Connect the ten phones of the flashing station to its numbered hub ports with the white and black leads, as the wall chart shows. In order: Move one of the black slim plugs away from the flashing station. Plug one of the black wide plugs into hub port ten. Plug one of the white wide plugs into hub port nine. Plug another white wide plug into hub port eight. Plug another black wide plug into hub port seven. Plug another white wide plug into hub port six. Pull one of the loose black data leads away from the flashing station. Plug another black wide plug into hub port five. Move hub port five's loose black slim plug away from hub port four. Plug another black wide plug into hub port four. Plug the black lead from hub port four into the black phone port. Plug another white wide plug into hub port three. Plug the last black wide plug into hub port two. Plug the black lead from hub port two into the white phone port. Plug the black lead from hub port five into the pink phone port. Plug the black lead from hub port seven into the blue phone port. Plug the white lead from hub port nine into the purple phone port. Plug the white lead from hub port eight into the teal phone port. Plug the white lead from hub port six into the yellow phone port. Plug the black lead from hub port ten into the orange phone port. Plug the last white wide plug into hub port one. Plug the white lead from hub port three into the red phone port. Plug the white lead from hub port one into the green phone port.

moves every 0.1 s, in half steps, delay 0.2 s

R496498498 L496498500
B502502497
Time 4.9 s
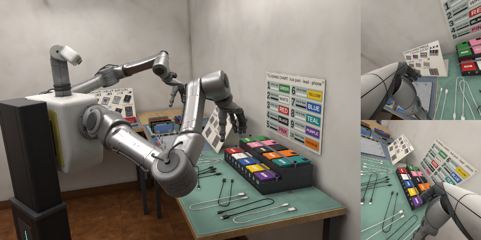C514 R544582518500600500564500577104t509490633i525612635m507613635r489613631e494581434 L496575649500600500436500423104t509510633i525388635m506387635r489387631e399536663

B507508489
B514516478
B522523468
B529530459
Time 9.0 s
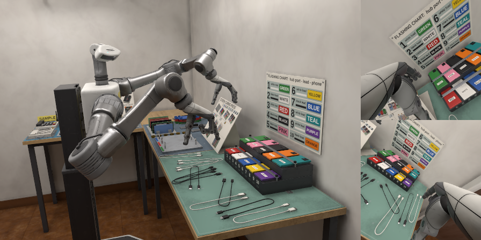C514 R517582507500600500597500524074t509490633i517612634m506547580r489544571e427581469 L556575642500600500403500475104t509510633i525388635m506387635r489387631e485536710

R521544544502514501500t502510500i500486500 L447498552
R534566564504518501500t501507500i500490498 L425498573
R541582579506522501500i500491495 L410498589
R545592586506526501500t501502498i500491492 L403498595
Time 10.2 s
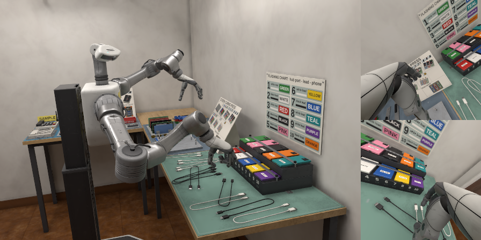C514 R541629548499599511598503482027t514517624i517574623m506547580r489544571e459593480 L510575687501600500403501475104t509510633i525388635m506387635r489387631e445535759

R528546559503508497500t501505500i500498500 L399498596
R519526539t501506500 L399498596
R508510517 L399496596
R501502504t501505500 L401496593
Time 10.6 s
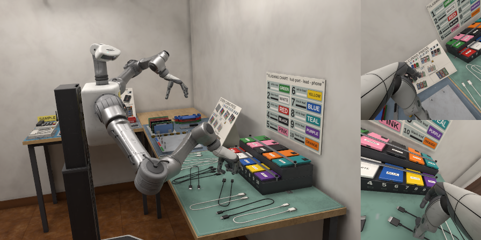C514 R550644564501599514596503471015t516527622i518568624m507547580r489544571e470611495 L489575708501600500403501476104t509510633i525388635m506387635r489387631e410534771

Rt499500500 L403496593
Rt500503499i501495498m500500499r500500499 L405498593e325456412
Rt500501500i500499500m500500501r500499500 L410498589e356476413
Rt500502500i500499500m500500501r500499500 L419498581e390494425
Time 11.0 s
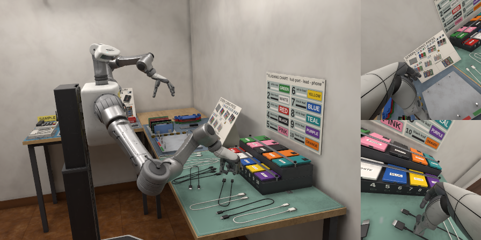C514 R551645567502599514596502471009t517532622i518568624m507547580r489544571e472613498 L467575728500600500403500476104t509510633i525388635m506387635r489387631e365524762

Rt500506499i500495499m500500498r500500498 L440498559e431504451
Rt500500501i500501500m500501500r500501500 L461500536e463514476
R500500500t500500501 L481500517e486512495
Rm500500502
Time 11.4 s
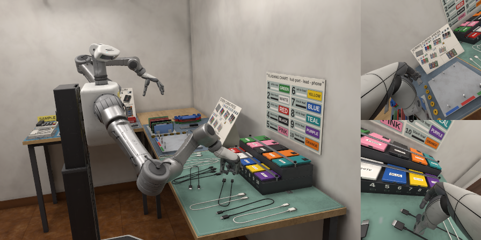C514 R552645566502599514596502471006t517534622i518565623m507547580r489543571e472613498 L450575745501600500403500476104t509510633i525388635m506387635r489387631e340521746

Rr500500501
hold
L498498499
hold
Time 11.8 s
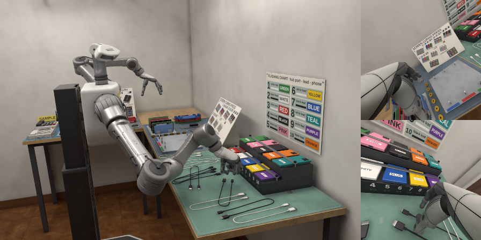C514 R552645567502599514596502471007t517534623i519567623m507547581r489544571e472613498 L448575747500600500403500475104t509510633i525388635m506387635r489387631e337523745

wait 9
R498498499 L496498499
hold
hold
R498498499
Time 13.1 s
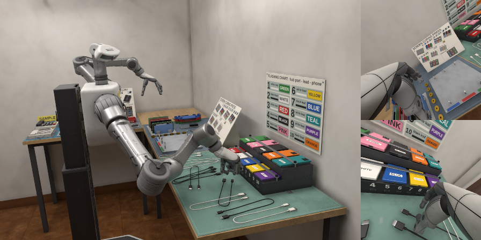C514 R552645567502599514596502471007t517534623i519567623m507547581r489544572e472613498 L448575747500600500403500475104t509510633i525388635m506387635r489387631e337523745

hold
R498500500500502502500
R502514508502504508500
R504528516504508516500 L498498499
R504538516503508514500
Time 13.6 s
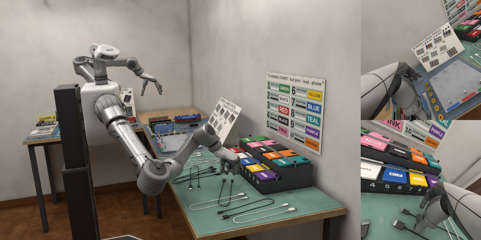C514 R552645567502599514595503470007t517534623i519567623m507547581r489544572e472613498 L448575747500600500403500475104t509510633i525388635m506387635r489387631e337523745

R502536510504504507500
R499522504503502503500
hold
hold
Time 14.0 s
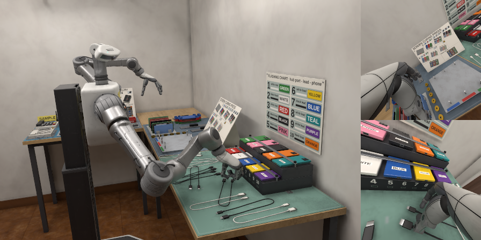C514 R552653570493598517593513466007t517534623i519567623m507547581r489544572e474617503 L448575747500600500403500475104t509510633i525388635m506387635r489387631e337523745

hold
hold
R500502498
R500504498
R498506499
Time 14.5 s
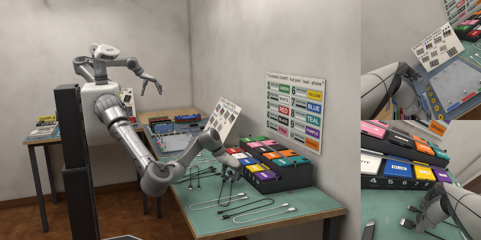C514 R552654570493598518593513466007t517534623i519567623m507547581r489544572e474617503 L448575747500600500403500475104t509510633i525388635m506387635r489387631e337523745

R498506499
R498506499
R498504500
R500506500
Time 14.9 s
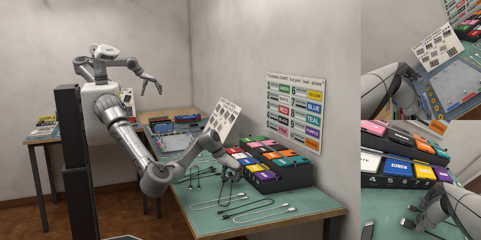C514 R552655570493598518593513466007t517534623i519567623m507547581r489544572e473618503 L448575747500600500403500475104t509510633i525388635m506387635r489387631e337523745

R500506498
R498506499
R498504499
R498504499
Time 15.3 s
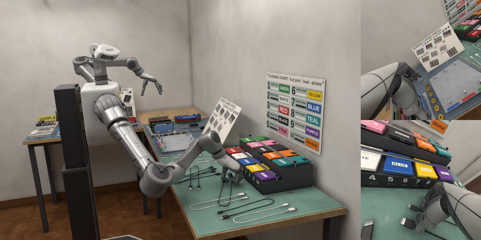C514 R552657570493598517593513466007t517534623i519567623m507547581r489544572e473619504 L448575747500600500403500475104t509510633i525388635m506387635r489387631e337523745

R500506498
R498508499
R498498499i499501502
hold
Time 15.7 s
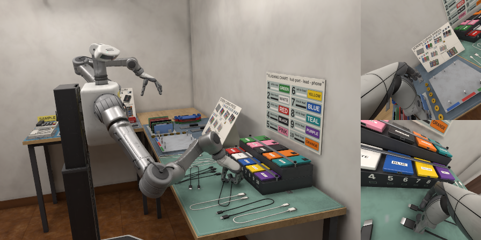C514 R552657570493598517593512466006t517534623i519566622m507547581r489544572e473619504 L448575747500600500403500475104t509510633i525388635m506387635r489387631e337523745

hold
hold
Ri499502501
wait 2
R500498498i499502501
R500492498
R500496498i499502501
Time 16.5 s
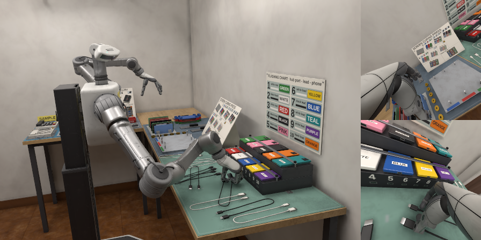C514 R552657570493598518593513466006t517534623i518566624m507547580r489544572e473619504 L448575747500600500403500475104t509510633i525388635m506387635r489387631e337523745

R500504498i500500499
R500506498i500499499
R498504500
hold
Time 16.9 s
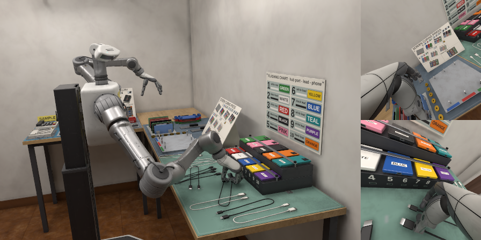C514 R553657570493598518593513466007t517534623i518568624m507547580r489544572e473619504 L448575747500600500403500475104t509510633i525388635m506387635r489387631e337523745

hold
Rt500502500
Rt501505500i500497501
Rt501506500i500496501
Rt501506500
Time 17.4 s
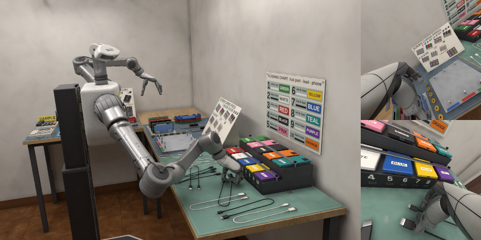C514 R553657570493598517593513466005t517535623i518567623m507547580r489544572e473619504 L448575747500600500403500475104t509510633i525388635m506387635r489387631e337523745

Rt501506500i500496501
Rt501506499i501495500
hold
hold
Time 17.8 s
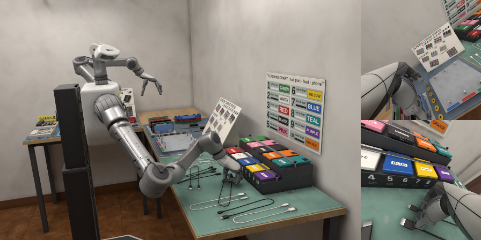C514 R553657570493598518593513466000t518543623i519562624m507547580r489544572e473619504 L448575747500600500403500475104t509510633i525388635m506387635r489387631e337523745

Rt500503499i500497499m500500499r500500499
Rt500506498i500495498m500500497r500500497
Rm500500496
R498494499r500500497
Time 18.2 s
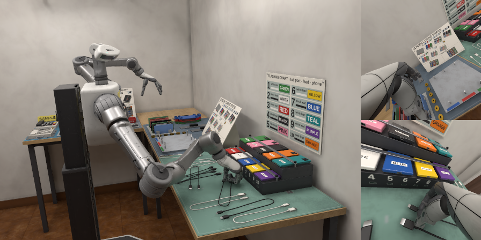C514 R553657570493598518593513466000t519544622i519560624m507547580r489544571e473619504 L448575747500600500403500475104t509510633i525388635m506387635r489387631e337523745

R498484499i501496498m500500497r500500497
R498470499500498500500t501506498i501495498m500500497r500500497
R497458497500496500500i501494497m500500497r500500497
R487458491500476500500t501507497m500500497r500501497
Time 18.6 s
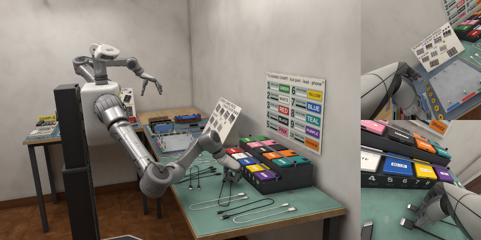C514 R552655570493598518593513466000t519545623i519559623m507547575r489544567e473619504 L448575747500600500403500475104t509510633i525388635m506387635r489387631e337523745

R475466481500448500500t501508496i501493496m500500497r500501497
R465480473500432500500
R462490468500428500500t501509496m500500497r500501498
R462498470500426502500
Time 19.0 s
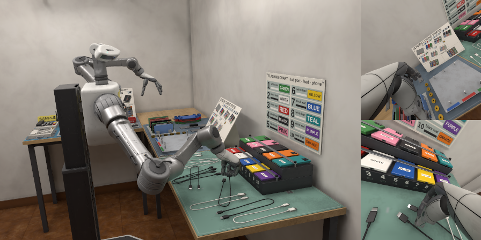C514 R549648567489598514599513491000t519545623i519559623m507547572r489545563e472612497 L448575747500600500403500475104t509510633i525388635m506387635r489387631e337523745

R462498472502424501500
R462496472502424501500t501509497i501493497m500501498r500501498
R462496470502424500500
R462496470502426500500
